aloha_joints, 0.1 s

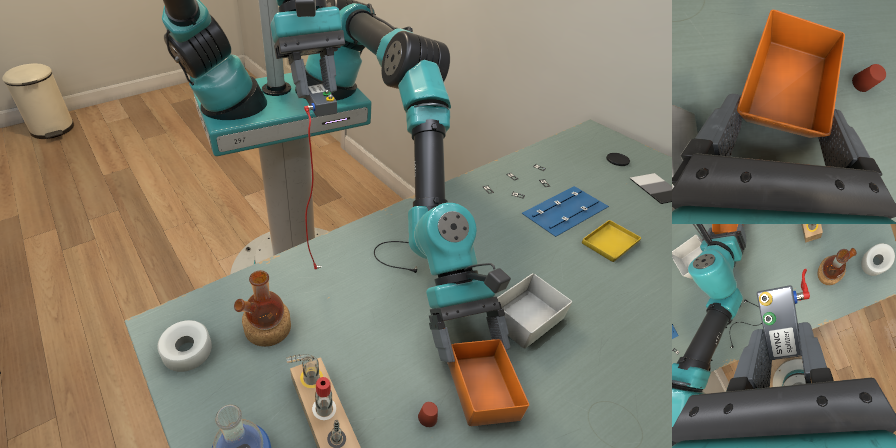R joints -15 26 87 142 -46 36, 663 -110 353, 51 -3 -86, -7 -100 0, 31. L joints -8 79 52 -107 12 -90, 976 27 31, 79 -11 -60, -15 -99 -1, 81. Camera 1284 -323 659, -70 27 -66, 37 93 -1
[-0.134, 1.385, 0.908, -1.860, 0.215, -1.565, 0.86, -0.262, 0.458, 1.524, 2.475, -0.809, 0.623, 0.33]

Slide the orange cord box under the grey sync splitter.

[-0.118, 1.313, 1.059, -2.193, 0.241, -1.222, 0.77, -0.262, 0.458, 1.524, 2.475, -0.808, 0.623, 0.01]
